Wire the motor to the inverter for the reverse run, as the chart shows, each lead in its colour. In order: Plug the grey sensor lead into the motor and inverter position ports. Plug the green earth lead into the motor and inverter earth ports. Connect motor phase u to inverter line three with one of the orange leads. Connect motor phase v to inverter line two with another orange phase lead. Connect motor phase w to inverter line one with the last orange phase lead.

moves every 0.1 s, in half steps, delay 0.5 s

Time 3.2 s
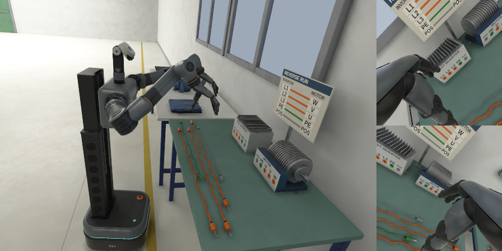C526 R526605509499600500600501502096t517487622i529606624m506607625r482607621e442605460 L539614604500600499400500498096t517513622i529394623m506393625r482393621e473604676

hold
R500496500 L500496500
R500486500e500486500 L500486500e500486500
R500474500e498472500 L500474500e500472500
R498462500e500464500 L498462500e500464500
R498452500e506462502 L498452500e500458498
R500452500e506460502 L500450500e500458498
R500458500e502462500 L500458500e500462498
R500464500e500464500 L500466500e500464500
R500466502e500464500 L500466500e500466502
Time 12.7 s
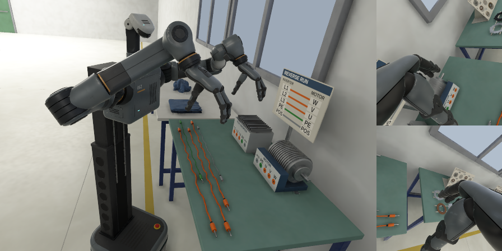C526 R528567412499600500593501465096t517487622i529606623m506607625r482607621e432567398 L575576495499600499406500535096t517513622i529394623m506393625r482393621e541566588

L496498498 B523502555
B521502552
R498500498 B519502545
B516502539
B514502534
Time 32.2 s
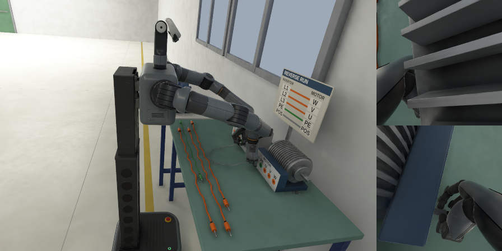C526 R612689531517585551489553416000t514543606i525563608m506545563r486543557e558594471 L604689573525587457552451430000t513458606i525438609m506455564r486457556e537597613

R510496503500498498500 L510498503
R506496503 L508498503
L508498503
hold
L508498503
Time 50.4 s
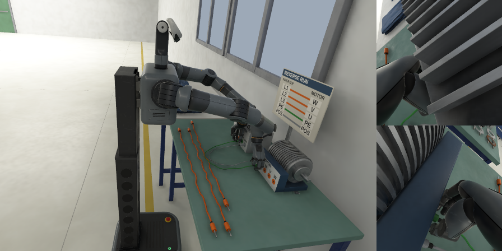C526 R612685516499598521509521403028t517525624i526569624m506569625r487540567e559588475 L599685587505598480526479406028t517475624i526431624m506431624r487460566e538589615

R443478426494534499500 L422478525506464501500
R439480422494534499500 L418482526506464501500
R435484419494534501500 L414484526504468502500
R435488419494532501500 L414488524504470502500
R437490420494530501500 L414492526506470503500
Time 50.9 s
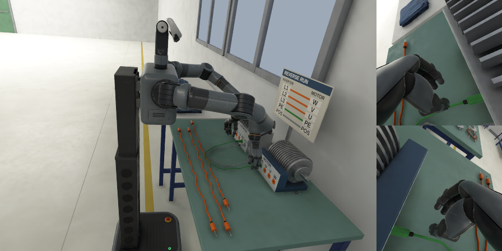C526 R600675500506598517484517403032t517523624i526571624m506571625r487540567e559578460 L582675593511598486549483415031t517477624i526429624m506430624r487460566e532581626

R437494420496530501500 L414494526505470505500
R437496420496530501500 L416496524503470504500
R437498420494528501500e459480440 L416498524504470502500e454484529
R437500420494528503500e458482448 L414500526504470502500
R437500420494530503500 L416500524503470504500
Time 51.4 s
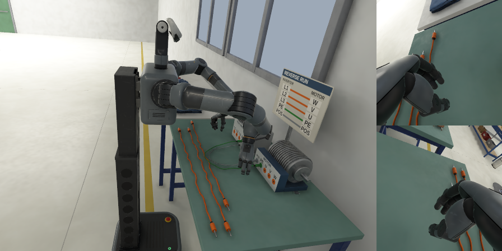C526 R584671481510599510459513410032t517523624i526571624m506571625r487540567e552571441 L561672600513599494570486430031t517477624i526429624m506430624r487460566e521577637

R437504420494530501500 L414504526503470504500
R437506422496530501500 L416506524503470504500
R437510420496532503500 L416512524505468505500
R441512422494534503500 L418514524505466505500
R443518424494534503500 L422518525503466504500
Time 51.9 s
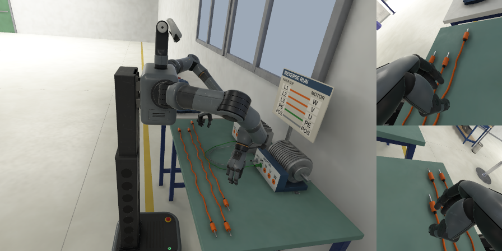C526 R567671459511599503436509424032t517523624i526571624m506571625r487540567e540567424 L538671607511599501587490452031t517477624i526429624m506430624r487460567e508574646

R446520431496534503500 L429520521503466506500
R453524440495536505500 L437524518503464506500
R462528449495536505500 L448528516503464506500
R470532462496534503500 L462532513501464506500
R481534473496532503500 L472534511501466504500
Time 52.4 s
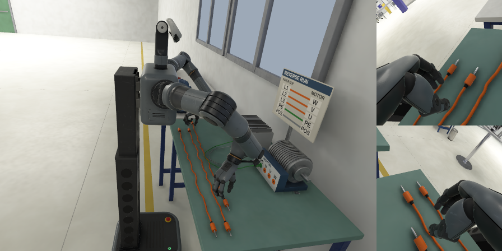C526 R549675436509599494414505450032t517523624i526571624m506571625r487540567e524566412 L514675615506599509599495484031t517477624i526429624m506430624r487460567e493572652

R490528485496526503500e515512506 L485528506502474502500
R497520496498518502500 L496520503500484502500
L500510502500492502500
R500502500
R500500500500500500500
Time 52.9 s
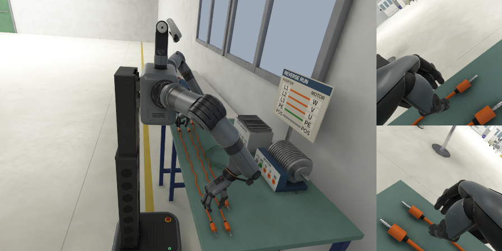C526 R540682425503599489403500477032t517523624i526571624m506571625r487540567e519569409 L503682618498599512599500514031t517477624i526429624m506430624r487460567e486574653

hold
R500500498 L500500500
R501506492 L497506508
R500512484 L496512518
R500524480 L493522525
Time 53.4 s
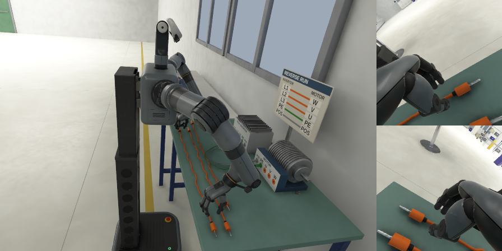C526 R539685424501599487401499485032t517523624i526571624m506571625r487540567e521570410 L502685619496599512598501522031t517477624i526429624m506430624r487460567e487575654

R501534478 L491530527e508504499
R502536480 L493534521e514512498
R502534486 L498532516
R503526492 L499524508
R500514496 L500514504
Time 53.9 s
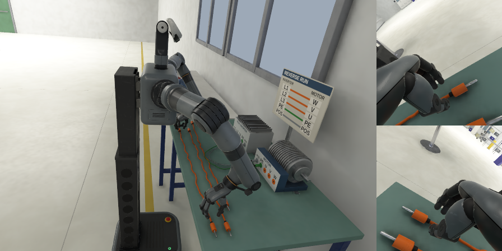C526 R540687421501599487401499485032t517523624i526571624m506571625r487540567e522571410 L501688622496599512598501522031t517477624i526429624m506430624r487460567e486575654

hold
R498502500 L498502500
Rt500503500i500498500m500498500 Lt500496500i500502500m500502500
R500502500t500506500i500496500m500496500 Lt500494500i500504500m500504501
hold
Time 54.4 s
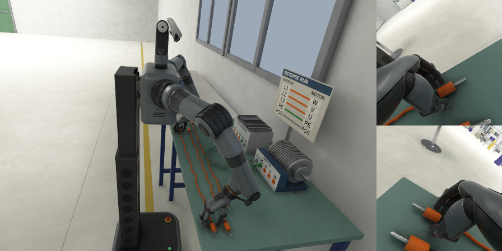C526 R540695418500599487401498485032t517523624i526571624m506571624r487540567e525576411 L500695626496599512598501522031t517477624i526429624m506430624r487460567e489578653

Rt500505500i500496500m500496500 Lt500495500i500504500m500504500
R502502500t500504500i500496500m500496501 Lt500496500i500504500m500505500
Rt500504500i500496500 Lt500496500i500504500m500505500
Rt500504500i500496500m500496501 Lt500496500i500504500m500504500
Rt500499500i500501500m500496500 Lt500501500i500499500m500504500
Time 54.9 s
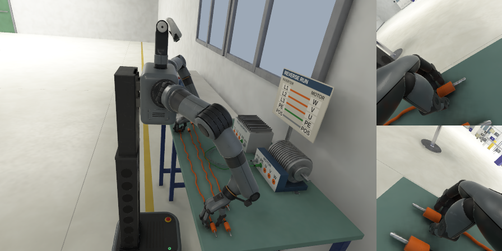C526 R540695418501599487401499485023t517528624i525567624m506567624r487540567e525576411 L500695625496599511598501522022t517472624i525433624m506433625r487460567e489579653

Rt500499500i500501500m500495500 Lt500494498i500502499m500502499
Rm500495500 Lt502484495i499507498m500506498r500500498
Lt503474490i499512496m500510495r500500497
Rm500496501 Lt502481493i499510497m500508496
Rt501507498i500497499m500499499 Lt502480493i499511497m500509496r500500497
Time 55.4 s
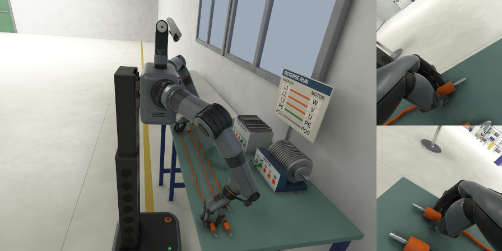C526 R540695418500599487401498485017t517530624i525565625m506562624r487540567e525576411 L500695625496599511598501522017t517470624i525435625m506438624r487460567e489579653

Rt502518495i499492498m500495497r500500497 Lr500500497
Rt503527490i499488496m500490494 Lt502480493
Rt503527490i499488496m500488494r500500497 Lt503479492i499512496r500500497
Rm500488495r500500497
Rr500500497 Lt503478492i499513496m500510496r500499497
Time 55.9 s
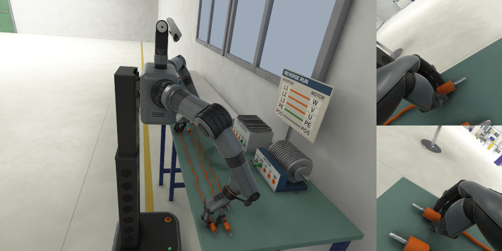C526 R540695418500599487401498485017t517529624i525565625m506559625r487540567e525576411 L500695626496599512598501522012t517466623i525436624m506439624r487460563e489579653

Rt503526490i499487496r500500497 Lt503477491
Rr500500497 Lr500499498
Lt503476491i499513496m500511496r500499498
R502498500m500487495r500501497 L502498500t503475490i499514496m500511495r500499499
R509482505 L510482499m500512495r500499499
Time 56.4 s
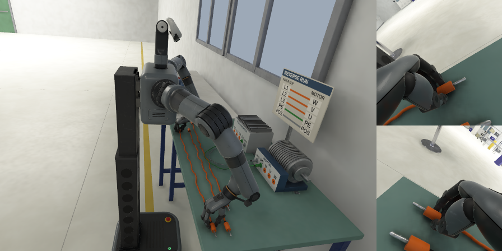C526 R540695418501599487401499485012t517533623i525564624m506559624r487541562e525576411 L500695626496599512598501522012t517466623i525436624m506439624r487460559e489579653

R521464513500498500500 L522462499r500499500
R532450522500490500500t503527489m500487494r500501499 L537450497500508500500t503474490i499515495
R538446531500482500500 L547446494500518500500
R544450536500474498500 L553452493500526500500
R547458542500466498500 L556460491500532498500
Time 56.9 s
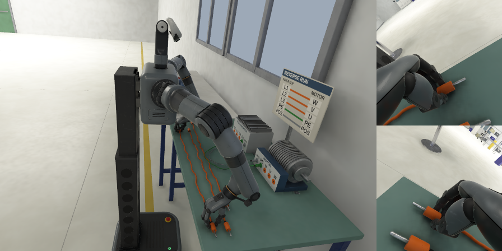C526 R542692419501599487401499485012t517533623i525564624m506559625r487541558e525575411 L502692625496599512598501522012t517466623i525436625m506439624r487458557e489578653

R548466548500464500500 L558466487500536498500
R548470552500464500500 L561470483500536498500
R549474559500464498500 L565474482500534498500
R549478563500464498500 L567478480500534498500
R550482567502464498500e543494540 L567482478500534498500e551502480
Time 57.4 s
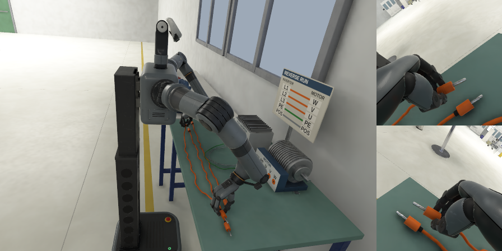C526 R552681427504599488406500466012t517533623i525564624m506559625r487542557e526569413 L514681624500599512600500504012t516466623i525436625m506439624r486457557e491574653

R550486571502466498500 L567486476500534498500e553500476
R547490574502466498500 L568490474500536498500
R547492578502464498500 L568492470500536498500
R544496580502464498500 L566496468498534498500
R544500582502464498500 L566500468498534498500
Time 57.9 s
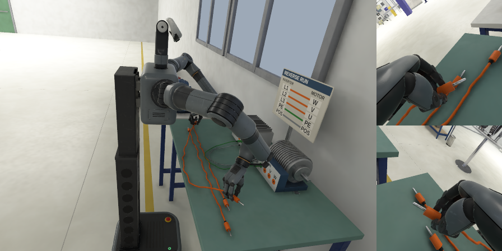C526 R565674443509599491423501436012t517533623i525564624m506559625r487542557e536568421 L531674619505599511596498471012t516466623i525436625m506439624r486457557e503574649

R542504584502464498500 L563504467498534498500
R540506584502464498500e536506563 L563506467498534498500
R536510581502466498500 L561510467498536498500
R535514579502464498500 L557514467499536496500
R531518574502464498500 L552518468498534498500
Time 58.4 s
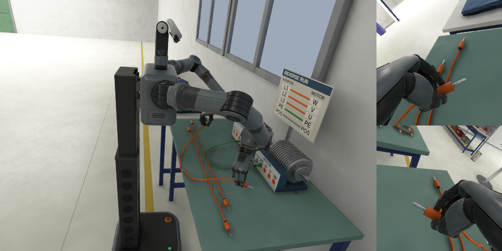C526 R580673466512599497452503412012t517533623i525564624m506559625r487542557e548570435 L552673609510599507579497439012t516466623i525436625m506439624r486457557e516576641

R532518570502464498500 L550518470498534498500
R528522564502464498500 L548520474498536498500
R527524558504464499500 L545524477498536498500
R526526550504464499500 L541526481498534498500
R525528541502468500500 L536528486498532498500
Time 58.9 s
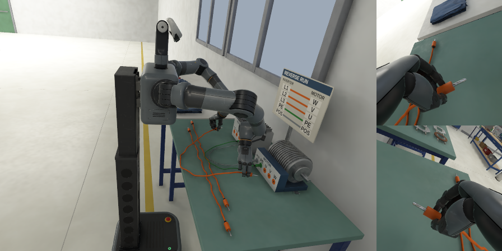C526 R590676488513599503484505401012t517533623i525564624m506559625r487542557e556573451 L568676600512599502555494416012t516466623i525436625m506439624r486457557e527579632

R523530529502480500500 L529530492498520498500
R520528517 L525528497
R513516508 L514516500
R506504503500500498500 L504504499500500500500
hold
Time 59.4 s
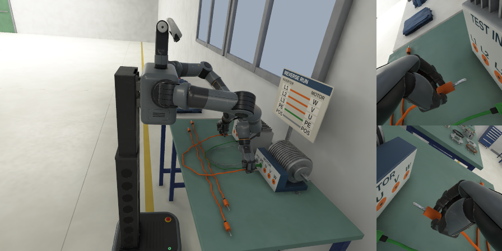C526 R597683501511599508513507401012t517533623i525564624m506559625r487542557e559578462 L578683595513599496528493404012t516466623i525436625m506439624r486457557e533582625

hold
R498498500
hold
R504500500 L504500500
R510498501 L512498503
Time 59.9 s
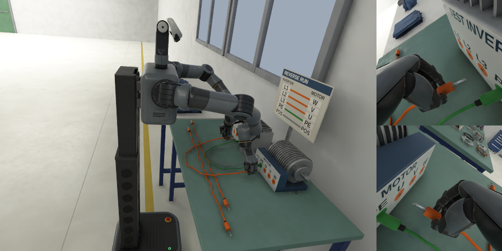C526 R600687503511599509517507402012t517533623i525564624m506559625r487542557e559582466 L582687595513599495525492404012t516466623i525436625m506439624r486457557e534585623

R516498502500502502500 L520498504500498498500
R522498503 L526498505500496498500
R522500505 L526500503
R518500504 L524500505
R516500504 L520500504
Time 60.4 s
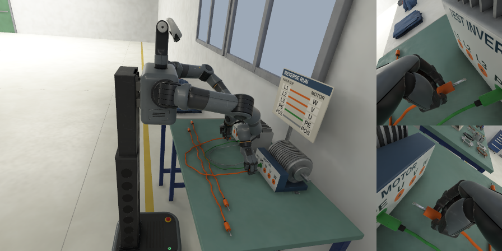C526 R601686503511599509517507402012t517533623i525564624m506559625r487542557e559582466 L583687595513599495525492404012t516466623i525436625m506439624r486457557e534585623

R516498502 L518498502
R516498502 L516498502
R518500502 L518498504
R520500504 L520500504
R524500505 L524500505
